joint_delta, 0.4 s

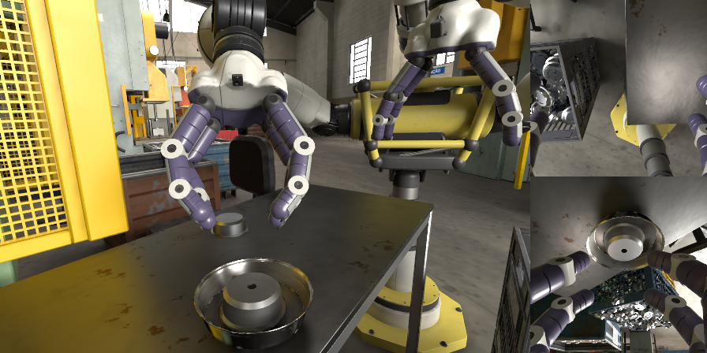R joints -54 140 57 75 110 -56 -79, 995 -426 137, 50 15 -85, -31 95 -1, 75, tips 29 -50 234, 29 50 235, -29 49 234, -29 -49 234. L joints 121 1 -92 71 -63 97 -48, 668 -98 215, 0 0 -100, -49 -87 0, 202, tips 29 117 235, 29 -117 235, -29 -117 235, -29 117 235. Torso joints 337. Camera 1321 -303 257, -94 -25 -22, -25 97 -3

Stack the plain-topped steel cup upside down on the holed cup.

R579399459649457489564499t500501500i500500500m500500500r500500500 L501499500499500502500500
